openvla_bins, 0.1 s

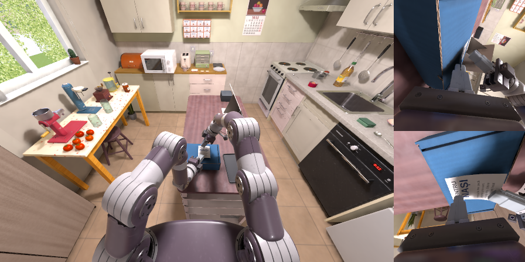R 42 90 851, -37 66 65, -5 69 -72, 0. L 28 159 800, 46 -35 82, 2 -92 -40, 0. Base. Camera 1643, 0 -72 -69

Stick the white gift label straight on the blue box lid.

128 131 130 128 128 128 0 128 128 128 128 128 128 0 128 128 128
